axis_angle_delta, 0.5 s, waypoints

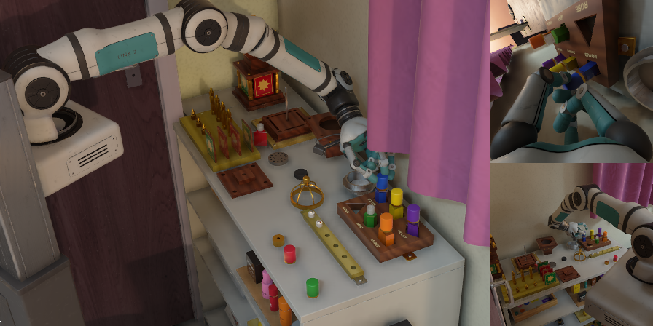R 609 -435 84, -35 -77 -53, 93 -23 -27, 20, tips 0 -13 145, -22 7 87, -9 -14 111, -13 19 151, -39 -13 146. Base. Camera -594 -1286 1115, 57 61 -55, 69 -72 -8

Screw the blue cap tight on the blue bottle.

position: -0.1 -0.1 -0.1; rotation: -0.97 -0.17 -0.19 0.1; gripper: 3.6; thumb: 0.0 -1.4 0.0; index: 0.1 -0.1 0.6; middle: -0.2 -0.2 -0.7; ring: -0.3 0.3 -0.4; little: 0.0 0.0 0.0
base: 0.0 0.0 0.0
